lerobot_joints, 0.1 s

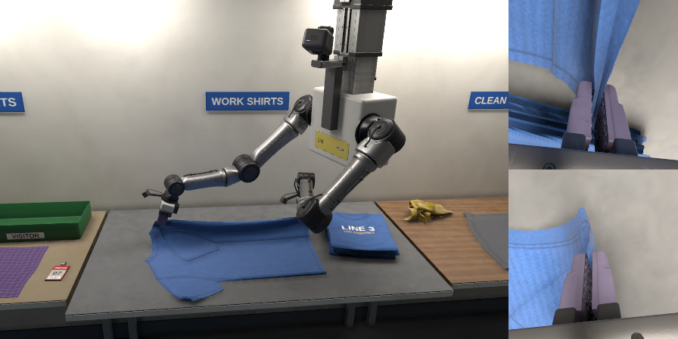R joints 43 9 -5 48 4 -71 20, 694 -334 102, 32 -13 -94, -36 -93 0, 4. L joints 43 -5 -112 112 41 -95 102, 119 -107 95, 0 0 -100, -37 -93 0, 8. Torso joints 487. Base. Camera 1145 1254 944, -46 -82 -35, -87 48 2
{"right_j1.pos": 42.6, "right_j2.pos": 9.4, "right_j3.pos": -5.3, "right_j4.pos": 47.9, "right_j5.pos": 3.6, "right_j6.pos": -71.2, "right_j7.pos": 19.9, "right_grip.pos": 4, "left_j1.pos": 43.0, "left_j2.pos": -4.7, "left_j3.pos": -112.2, "left_j4.pos": 111.6, "left_j5.pos": 41.2, "left_j6.pos": -94.6, "left_j7.pos": 102.2, "left_grip.pos": 8, "t1.pos": 486.8, "forward.pos": 0.0, "left.pos": 0.0, "turn_left.pos": 0.0}

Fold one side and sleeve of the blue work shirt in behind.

{"right_j1.pos": 41.7, "right_j2.pos": 10.6, "right_j3.pos": -4.8, "right_j4.pos": 45.9, "right_j5.pos": 4.6, "right_j6.pos": -68.3, "right_j7.pos": 18.5, "right_grip.pos": 3, "left_j1.pos": 41.2, "left_j2.pos": -6.9, "left_j3.pos": -113.5, "left_j4.pos": 106.7, "left_j5.pos": 40.0, "left_j6.pos": -92.4, "left_j7.pos": 101.3, "left_grip.pos": 9, "t1.pos": 486.6, "forward.pos": 0.0, "left.pos": 0.0, "turn_left.pos": 0.0}
